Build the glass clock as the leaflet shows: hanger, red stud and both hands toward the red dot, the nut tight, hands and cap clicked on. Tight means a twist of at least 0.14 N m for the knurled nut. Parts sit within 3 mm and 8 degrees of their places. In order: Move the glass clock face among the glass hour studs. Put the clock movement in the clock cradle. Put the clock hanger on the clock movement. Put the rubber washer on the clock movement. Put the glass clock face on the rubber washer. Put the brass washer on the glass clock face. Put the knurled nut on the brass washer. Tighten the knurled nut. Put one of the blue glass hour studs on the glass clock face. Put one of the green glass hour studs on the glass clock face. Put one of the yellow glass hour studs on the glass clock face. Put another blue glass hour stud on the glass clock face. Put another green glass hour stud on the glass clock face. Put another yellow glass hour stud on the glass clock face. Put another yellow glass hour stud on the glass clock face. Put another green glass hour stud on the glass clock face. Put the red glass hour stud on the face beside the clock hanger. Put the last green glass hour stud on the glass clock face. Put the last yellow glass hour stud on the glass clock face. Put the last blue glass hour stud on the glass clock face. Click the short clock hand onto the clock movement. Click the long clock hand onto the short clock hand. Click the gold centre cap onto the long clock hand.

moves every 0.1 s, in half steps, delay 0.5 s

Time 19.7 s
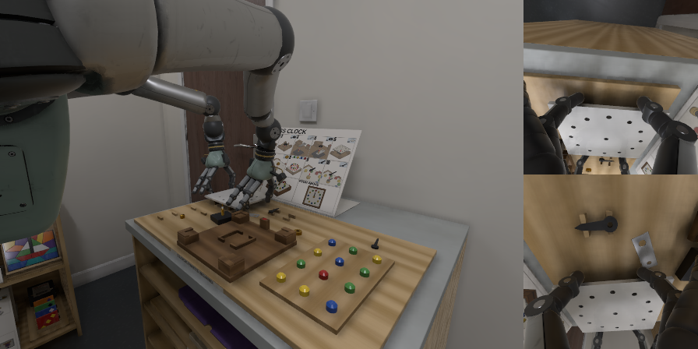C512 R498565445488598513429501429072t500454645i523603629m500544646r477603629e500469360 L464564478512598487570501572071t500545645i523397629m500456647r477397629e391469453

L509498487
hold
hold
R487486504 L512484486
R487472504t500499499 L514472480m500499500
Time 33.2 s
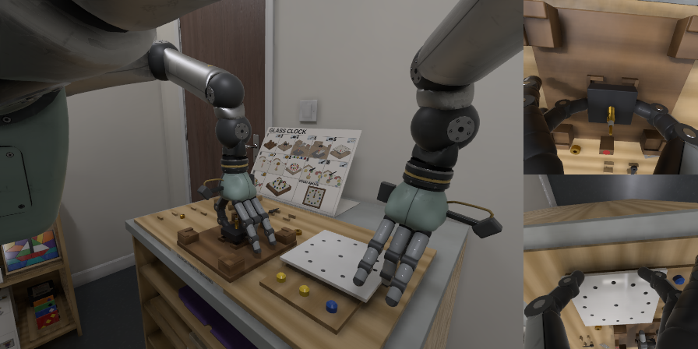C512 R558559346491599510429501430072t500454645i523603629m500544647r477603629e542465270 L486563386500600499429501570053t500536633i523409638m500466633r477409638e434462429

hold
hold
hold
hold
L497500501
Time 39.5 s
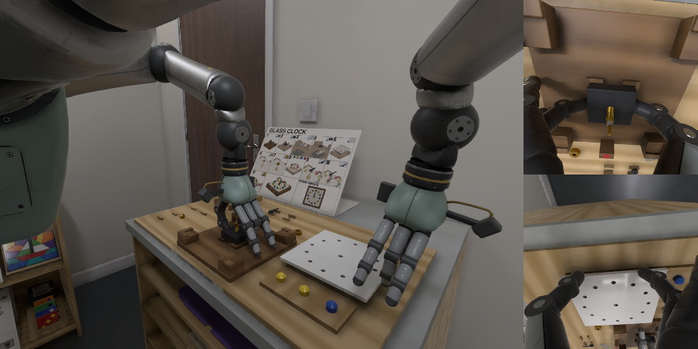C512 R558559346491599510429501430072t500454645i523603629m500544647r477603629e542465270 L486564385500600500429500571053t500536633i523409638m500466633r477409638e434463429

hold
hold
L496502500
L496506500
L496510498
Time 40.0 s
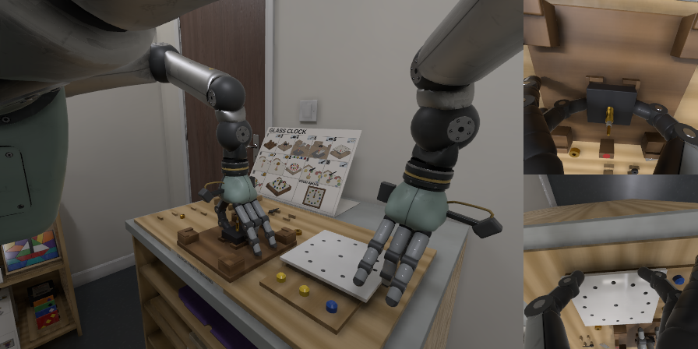C512 R558559346491599510429501430072t500454645i523603629m500544647r477603629e542465270 L486564386500600499429501571052t500535633i523409638m500465633r477409638e434463430

L498498499
hold
L497498501
hold
hold
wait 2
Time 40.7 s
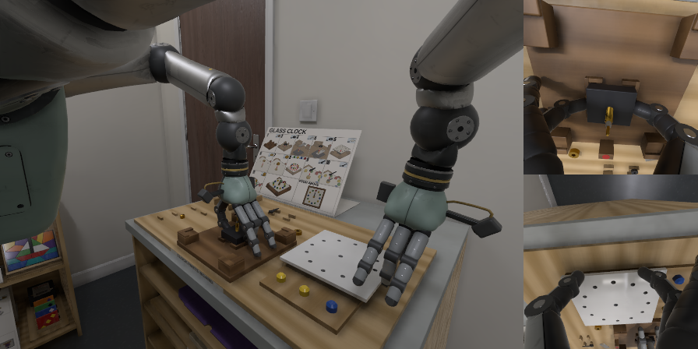C512 R558559346491599510429501430072t500454645i523603629m500544647r477603629e542466270 L486564386500600500429500571053t500536633i523409638m500465633r477409638e434463429

L496500498501498498500
L496502500
L494502499
hold
L497500496
hold
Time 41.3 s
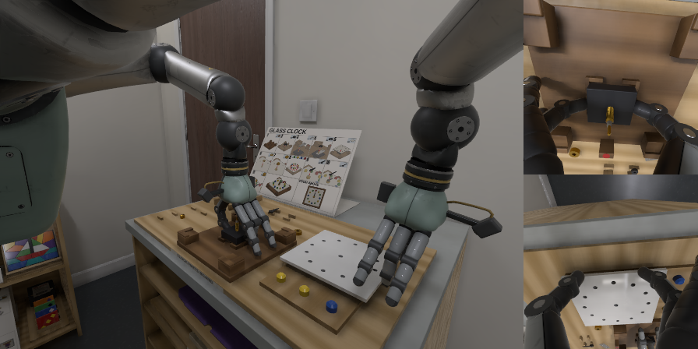C512 R558559345491599510429501430072t500454645i523603629m500544647r477603629e542465270 L486564386500600500429501570052t500536633i523409638m500465633r477409638e434463430

L499502497498500499500
L500502500
L497498501500500500500
L498500499
hold
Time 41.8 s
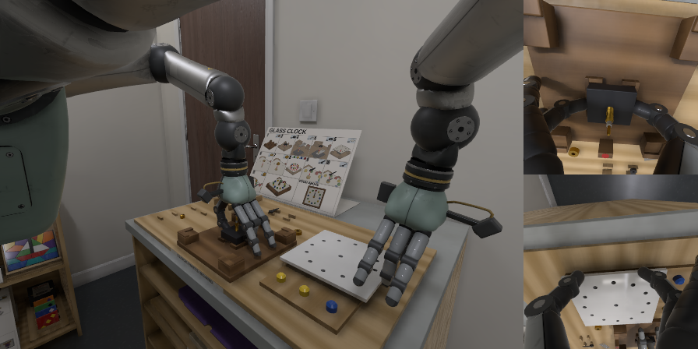C512 R558559346491599510429501430072t500454645i523603629m500544647r477603629e542465270 L486564385501600500429500570052t500536633i523409638m500465633r477409638e434463429

hold
hold
hold
L498502499
L500506500
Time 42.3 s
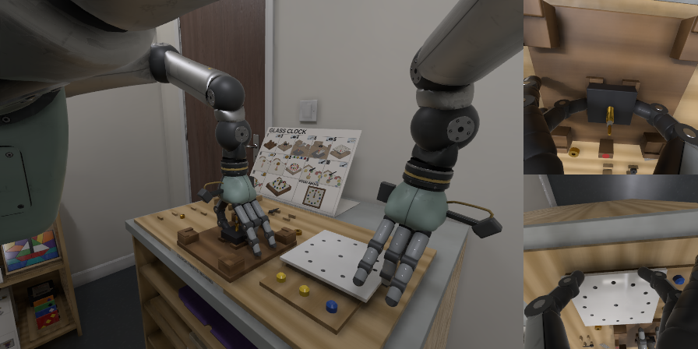C512 R558559345491599510429501430072t500454645i523603629m500544647r477603629e542466270 L486564385500600500428500570053t500536633i523409638m500466633r477409638e434463429

L500508500
L498498499
hold
hold
L497498501
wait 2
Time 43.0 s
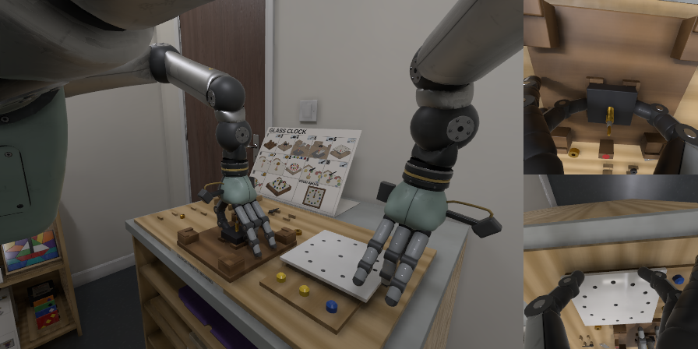C512 R558559345491599510429501430072t500454645i523603629m500544647r477603629e542466270 L486564385500600500429500570053t500536633i523409638m500466633r477409638e434463429

L498500499498500499500
L499500502
L500502500499502497500
L501502498
L497498501500500500500
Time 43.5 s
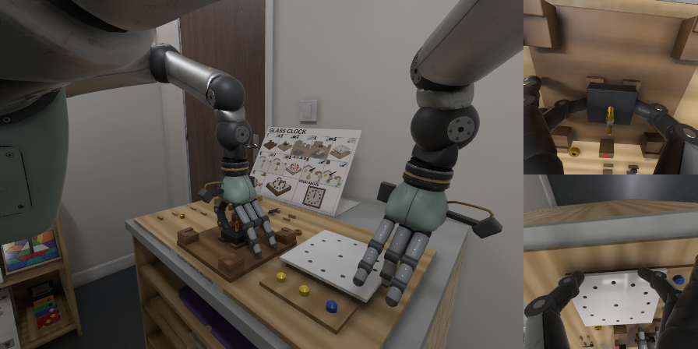C512 R558559345491599510429501430072t500454645i523603629m500544647r477603629e542465270 L486564385500600500428500570052t500536633i523409638m500466633r477409638e434463429

L500500500
hold
hold
L496500500
hold
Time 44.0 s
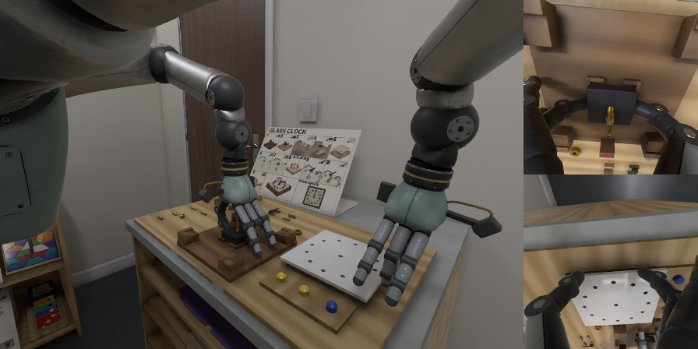C512 R558559346491599510429501430072t500454645i523603629m500544647r477603629e542466270 L487564385501600500429501570053t500536633i523409638m500466633r477409638e434463430

hold
L496504500498500499500
L496508500
L497498501500500500500
L496496500
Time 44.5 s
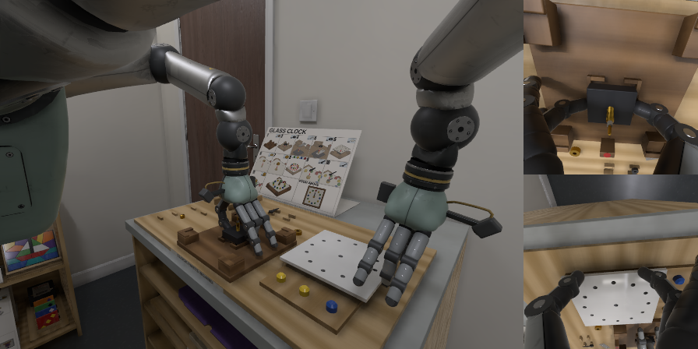C512 R558559346491599510429501430072t500454645i523603629m500544647r477603629e542465270 L487564386501600500429501570052t500536633i523409638m500466633r477409638e434463430

hold
hold
hold
hold
L496500500498502499500
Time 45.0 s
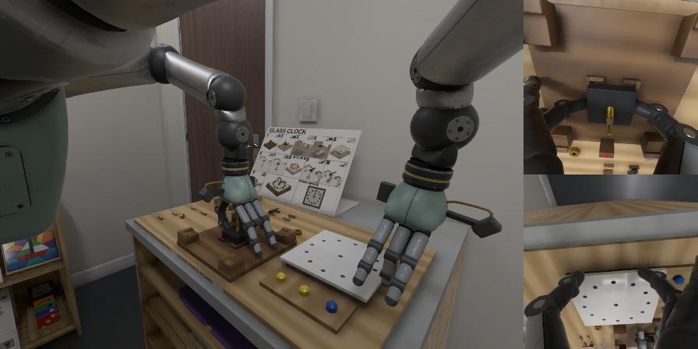C512 R558559345491599510429501430072t500454645i523603629m500544647r477603629e542466270 L486564386500600500429501570053t500536633i523409638m500466633r477409638e434463430

hold
hold
L496498498t500499500m500503499
Lm500501500
Lt500500501m500500501
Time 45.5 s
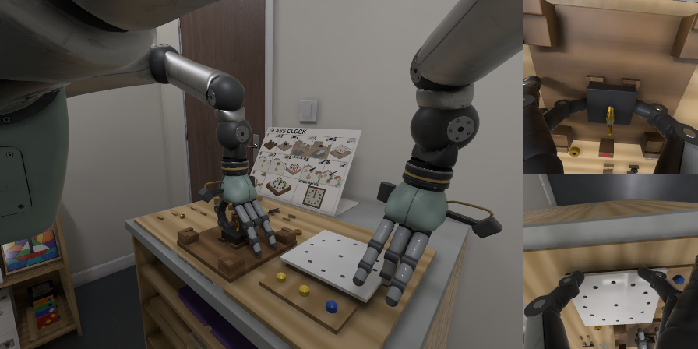C512 R558559345491599510429501430072t500454645i523603629m500544647r477603629e542465270 L486564386501600499429501571053t500536633i523409638m500466633r477409638e433463430

L497498501t500501501m500499501
Lm500499502
Lt500501502m500499502
Lt500502503m500499502
Lt500503503
Lm500500501
L497500501t500505504m500499503
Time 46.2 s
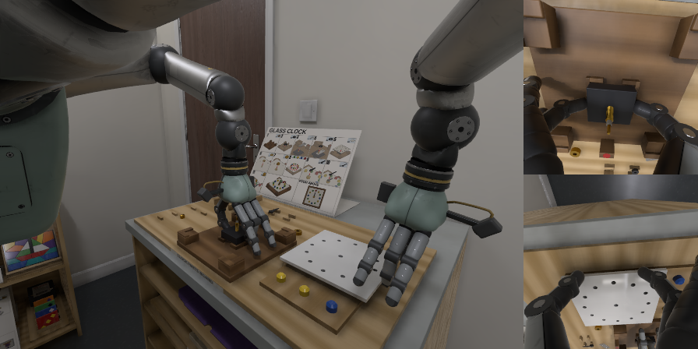C512 R558559345491599510429501430072t500454645i523603629m500544647r477603629e542465270 L486564385501600499429501571055t500536634i523409638m500464635r477409638e433463430

L497500501t500506503m500499502
L497498501t500502501i500499499m500499502r500499499
L496494500i500496497r500496497
L496486498i500492495r500492495
L498478499i500491494r500491494
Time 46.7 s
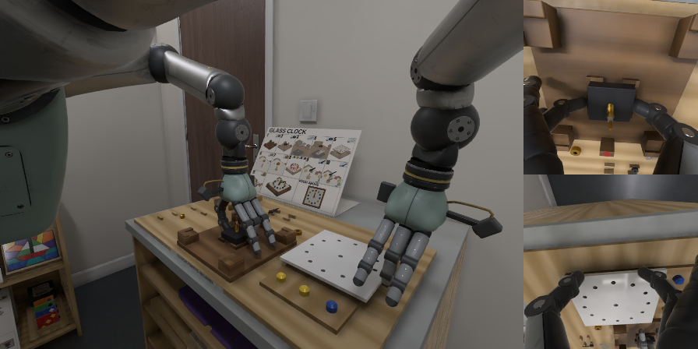C512 R558559345491599510429501430072t500454645i523603629m500544647r477603629e542465270 L486563385501600499429501571056t500537636i523409638m500463637r477409638e433463430

L498474499i500494495r500494495
L496476500i500497497r500497497
L496484500i500498498r500498498
hold
hold
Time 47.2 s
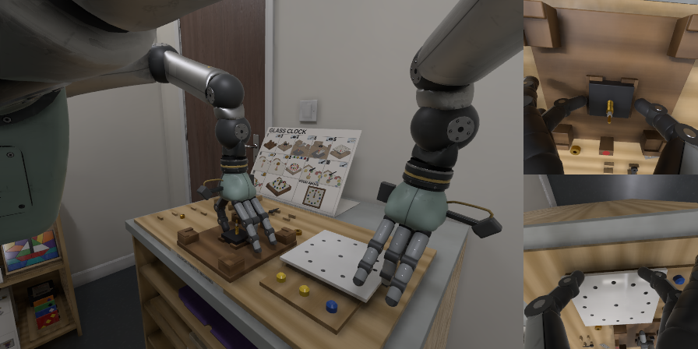C512 R558559346491599510429501430072t500454645i523603629m500544647r477603629e542465270 L486562386501600499429501571061t500540638i523403634m500461639r477403634e433462430

Li500496496r500496496
hold
hold
L499484511500490500500t500497495i500497497m500504495r500497497
L499468524500476500500t500494491m500507491
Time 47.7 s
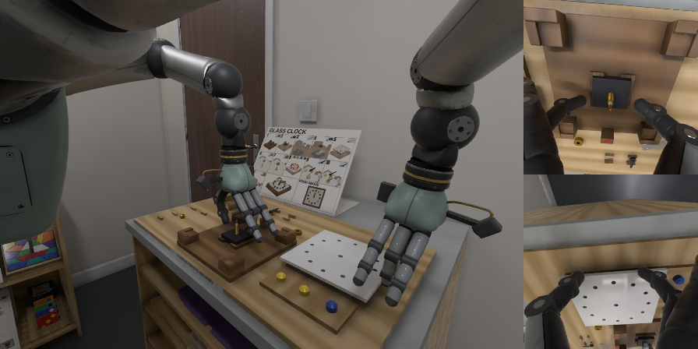C512 R558559346491599510429501430072t500454645i523603629m500544647r477603629e542465270 L486558385501600499429501571061t500540638i523400632m500461639r477400632e432460430

L502466548500454500500t500491492m500509492e476478512
L505472570500432500500t500491495m500510496e470472514
L508480582500418500500m500510499e471486517
L509492585500416500500t500496500m500505500e477502520
L507502589500414500500t500497501m500504500e482500513
L506508586502414501500t500496501e487506512
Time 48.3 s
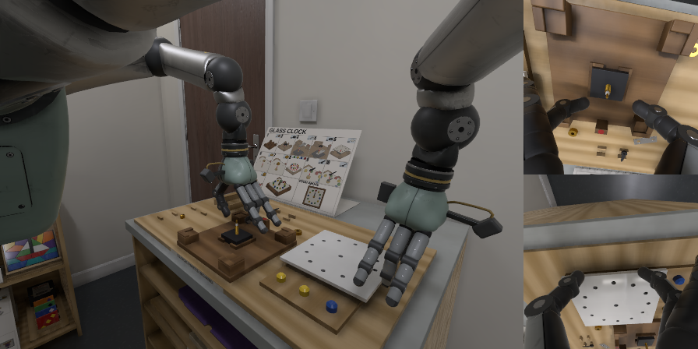C512 R558559345491599510429501430072t500454645i523603629m500544647r477603629e542466270 L487553391501600499418501557048t500534631i523401633m500468632r477401633e428457432

L507518584502414501500t500495500m500502499e493524514
L507528584500416500500t500495499i500499499m500502498r500499499e495538518
L505546579500422500500t500499500i500496496m500501500r500496496e501548516
L503560569500432500500i500497497m500503500r500497497e507556513
L501562543500456500500i500497498m500499501r500495496e510550507
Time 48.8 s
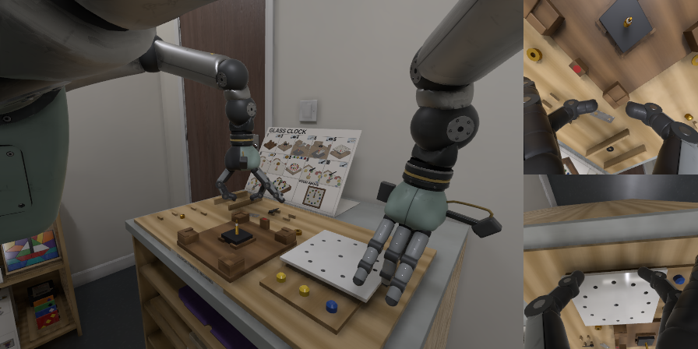C512 R558559346491599510429501430072t500454645i523603629m500544647r477603629e542466270 L489551414501600500402501481031t500526629i523401633m500477631r477401633e422455437

L500550518501480498500e509544505
L498528504i500496496r500497498e505530503
Li500497497r500497497
hold
L496500498500500500500
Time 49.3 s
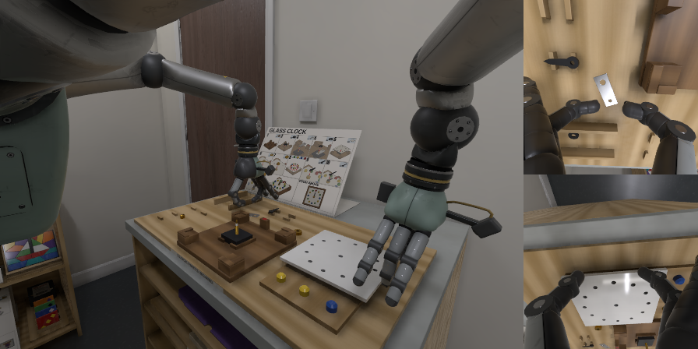C512 R558559346491599510429501430072t500454645i523603629m500544647r477603629e542466270 L491564432500600500433499426026t500524629i523402633m500480630r477402633e421467441

hold
L496502498
L496504498498500499500
L496508500
L497510501
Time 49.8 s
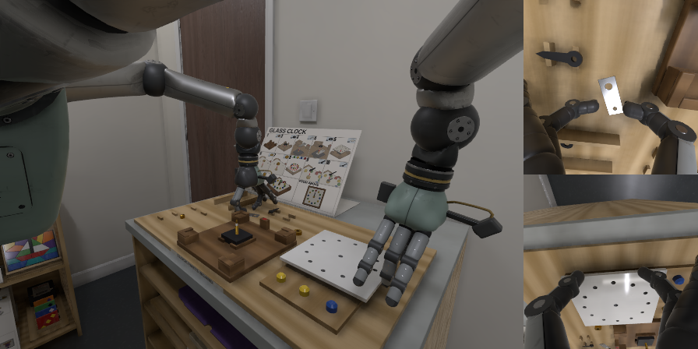C512 R558559345491599510429501430072t500454645i523603629m500544647r477603629e542466270 L491568433500600500435500424028t500524629i523398629m500478630r477398629e422471441

L497510501
L498508499
L498498499
hold
hold
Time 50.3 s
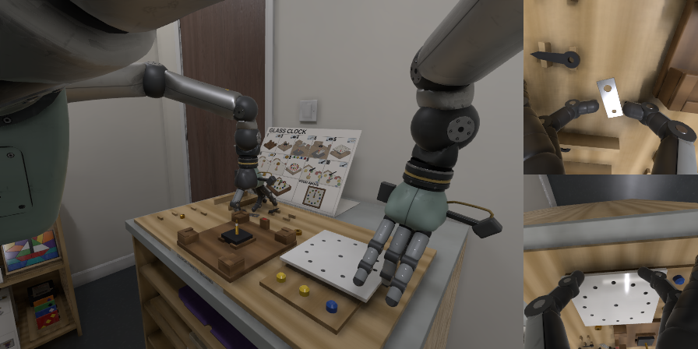C512 R558559346491599510429501430072t500454645i523603629m500544647r477603629e542466270 L491570433500600499435500424028t500524629i523398629m500478630r477397629e422472442

L496498500
hold
hold
Lt500497500m500502500
Lt500495500m500505500
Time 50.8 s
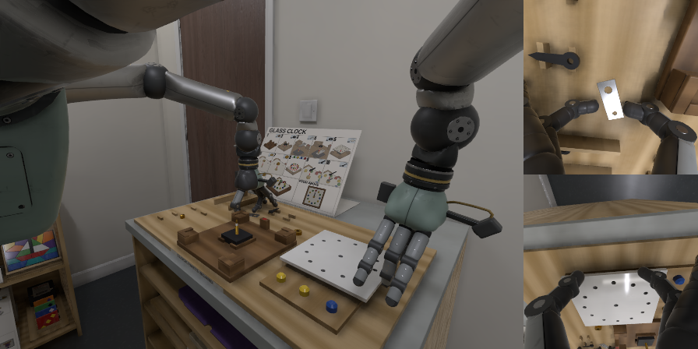C512 R558559346491599510429501430072t500454645i523603629m500544647r477603629e542466270 L491570433500600499435500424028t500524629i523398629m500478630r477397629e422472442

Lt500495500
Lm500505500
Lt500497500m500505500
Lm500505500
L498500499t500497500m500505500
L498502499t500500499m500502499
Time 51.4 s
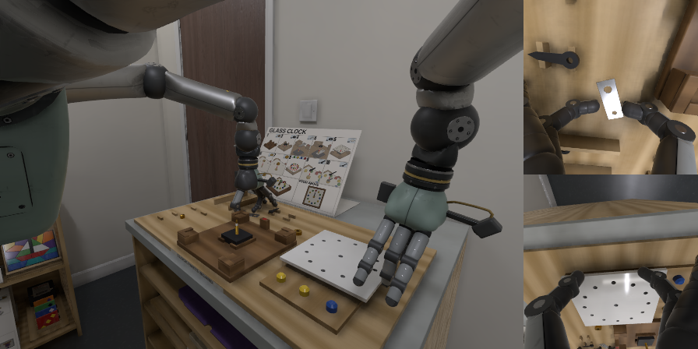C512 R558559346491599510429501430072t500454645i523603629m500544647r477603629e542466270 L491570433500600499435500424023t500521629i523398629m500481630r477397629e422472442

Lt500498498i500503503m500504497r500504503
Li500506505m500505497r500506505
Lt500497498m500506497r500506505
Li500506505m500506498r500506505
Li500506505r500506505
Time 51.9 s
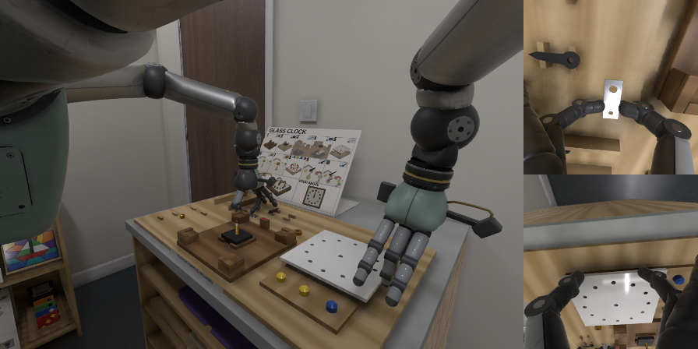C512 R558559345491599510429501430072t500454645i523603629m500544647r477603629e542466270 L491570433501600499435500424016t500519629i523398629m500485631r477397629e422472442

hold
Li500506505r500506505
L496492498500500500500
L496474498500502500500
L496452489497512501500i500504503r500505503
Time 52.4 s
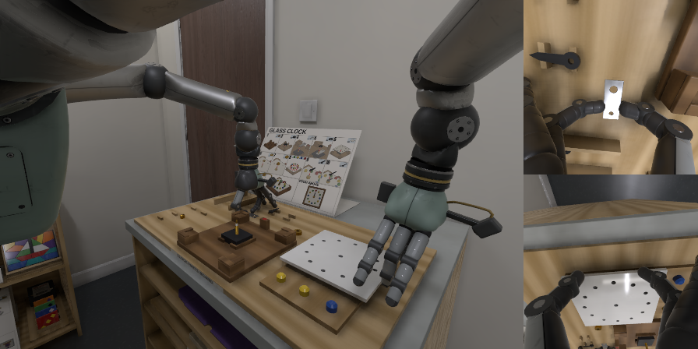C512 R558559345491599510429501430072t500454645i523603629m500544647r477603629e542466270 L491570433501600500435501424016t500519629i523402633m500486631r477402633e422472442

L496432469499534502500
L496424446500556500500r500503502
L497438431500574500500m500506497r500506503e512448477
L494456423501582503500e519454471
L494468419501586503500e522464471
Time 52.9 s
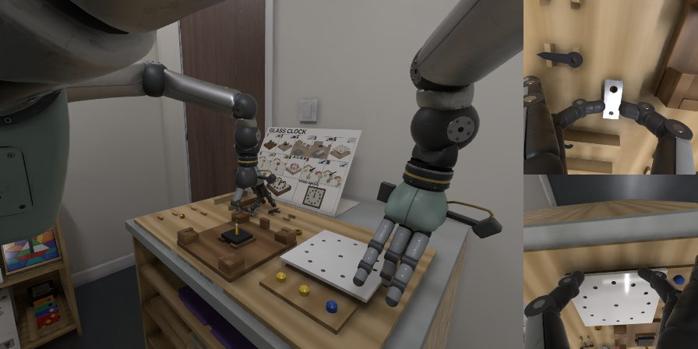C512 R558559346491599510429501430072t500454645i523603629m500544647r477603629e542466270 L491565432501600500432501426016t500519629i523408638m500486631r477408638e421469442

L496478419500586500500t500497499r500504502e522468471
L496486419500586500500
L494492419500588500500
L494500419499586502500
L494506428499578502500
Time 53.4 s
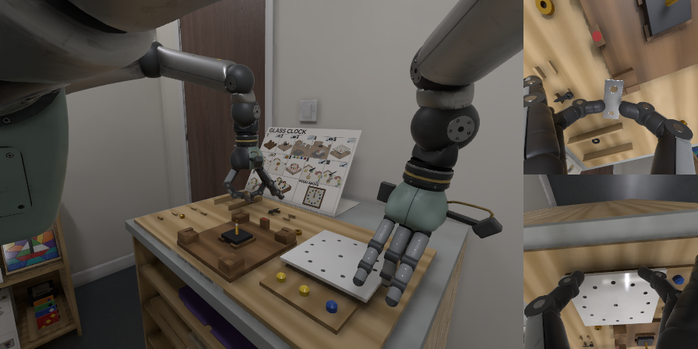C512 R558559345491599510429501430072t500454645i523603629m500544647r477603629e542466270 L491550414500600500401501485016t500519629i523409639m500486631r477415642e423456436

L495516448500556500500
L496520473500530500500
L496514489e509500491
L496504498498502499500e502498496
hold
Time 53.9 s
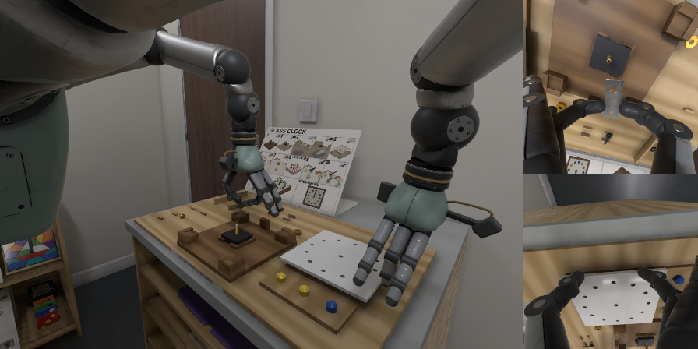C512 R558559345491599510429501430072t500454645i523603629m500544647r477603629e542466270 L490550392499600500420499560016t500519629i523409639m500486631r477418643e430451428

L497498501
Lm500504498r500499500
L497502501t500498499i500499499r500497499
L498508499i500497498m500503498r500495498
L498510499i500496497r500495497
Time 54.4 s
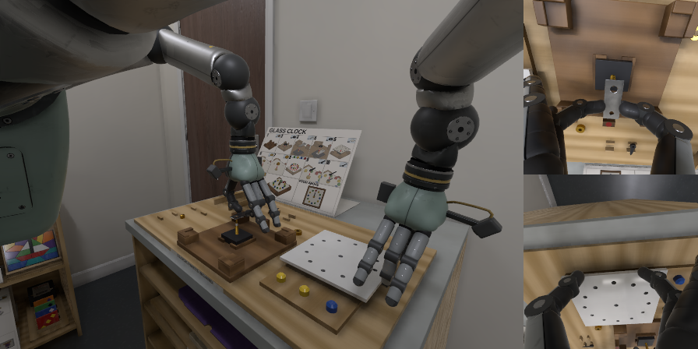C512 R558559346491599510429501430072t500454645i523603629m500544647r477603629e542466270 L490553389500600500429500571016t500519629i523409639m500486631r477418643e432451426

L497510501i500495496r500495496
L496510500i500495496m500502499r500495496
L496510498r500494496
L498508499i500495496r500495497
L497508501t500499500r500496498
L497510501i500496496
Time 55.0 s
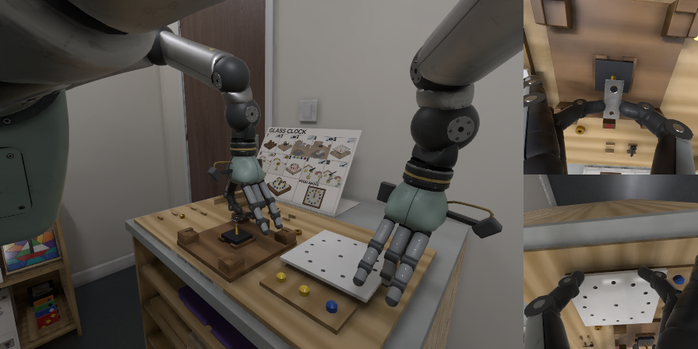C512 R558559346491599510429501430072t500454645i523603629m500544647r477603629e542466270 L490555389500600500429500570016t500519629i523407637m500486631r477412640e433453426

L496510500r500499499
L496510498i500496497r500497497
L498510499
L497510501
L497510501t500498499
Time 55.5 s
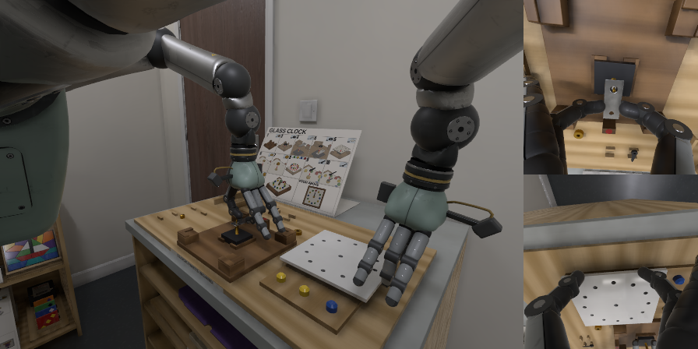C512 R558559345491599510429501430072t500454645i523603629m500544647r477603629e542466270 L490557389500600500429500570016t500519629i523405636m500486631r477404635e433455426

L497510501
L497510501
L498510499
L498508499
hold
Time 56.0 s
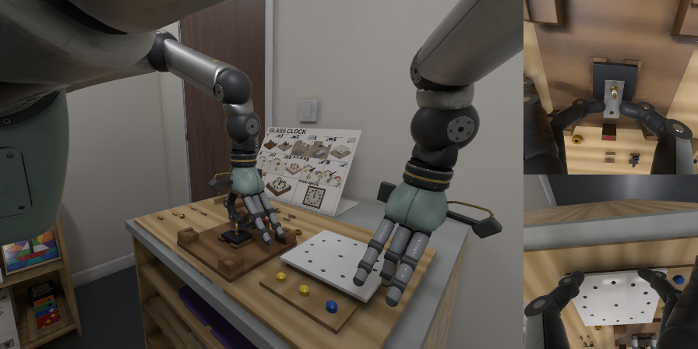C512 R558559345491599510429501430072t500454645i523603629m500544647r477603629e542466270 L490561389500600500429500570016t500519629i523402633m500486631r477406636e434457426

L497498501
hold
hold
hold
hold
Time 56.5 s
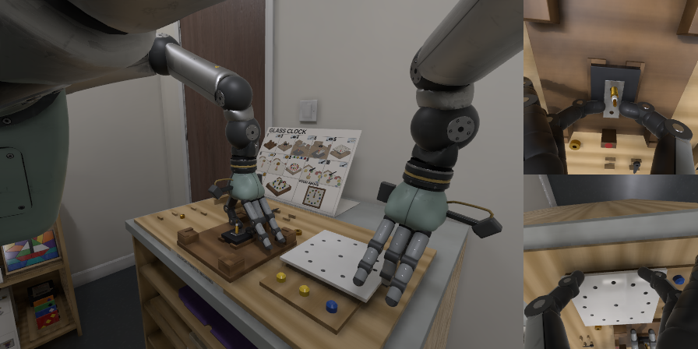C512 R558559345491599510429501430072t500454645i523603629m500544647r477603629e542466270 L490563389500600500429500570016t500519629i523401633m500486631r477406636e435458426

hold
Lt500499499m500501499r500496497
L496496498t500499500m500501500r500498499
Lt500501500m500499500r500501500
L497494501r500501501
L497478501t500502500m500498500r500502502
L497462505500496500500t500504500i500498498m500494500r500496497
L494462533500480500500i500497497r500494495
L492470565500460500500t500502500i500497497r500493494
L491482589500446500500i500496496
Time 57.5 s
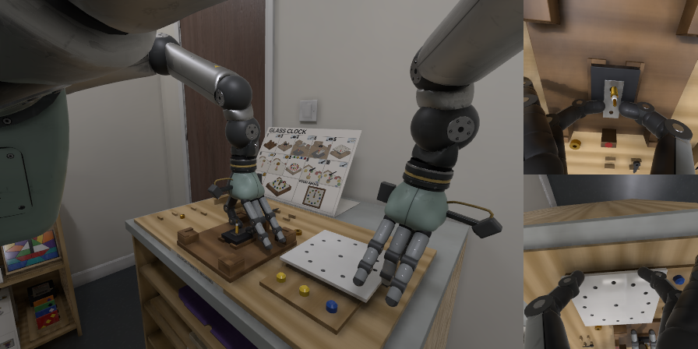C512 R558559346491599510429501430072t500454645i523603629m500544647r477603629e542466270 L490563389500600500429500570016t500519629i523401633m500485631r477406636e435458427

L489494597500440500500r500497497
L488502599501438498500e462512535
L490502600501438498500e465510529
L491502598500438500500
L490504596500440500500
